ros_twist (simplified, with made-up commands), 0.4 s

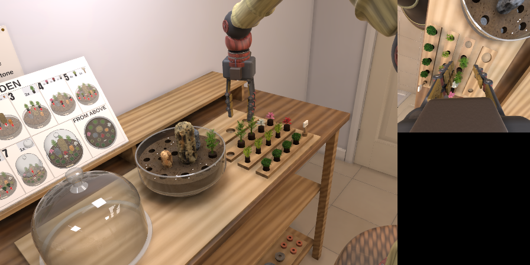R 505 -481 153, 0 1 -100, 100 3 0, 52. Camera 223 422 644, 38 -77 -51, -92 -39 -9

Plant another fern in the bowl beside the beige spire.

twist: {linear: {x: -0.002, y: 0.000, z: -0.094}, angular: {x: 0.00, y: 0.00, z: 0.00}}
gripper: {position: 0.052}
